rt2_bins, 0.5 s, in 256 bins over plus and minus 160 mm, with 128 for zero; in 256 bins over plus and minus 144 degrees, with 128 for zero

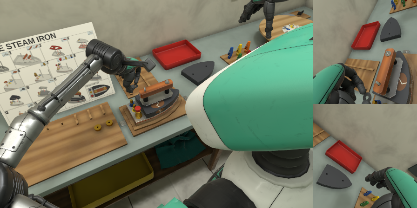R 382 -416 303, 0 0 -100, 98 -20 0, 96, tips 15 -12 123, 21 106 124, 4 106 125, -13 107 122, -28 104 102. L 514 -8 181, 0 0 -100, -59 81 0, 4, tips 18 -33 106, 18 -60 108, 6 -44 65, -10 -42 57, -22 -41 52. Base. Camera 73 240 655, 53 -41 -75, -63 -78 -2

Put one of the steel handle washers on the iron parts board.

0 128 128 128 128 128 128 0 128 128 128 128 128 128 128 128 128 128 128 128 128 128 128 116 190 61 128 128 155 255 127 129 129 128 128 128 128 128 128 128 128 128 128 128 128 128 128 128
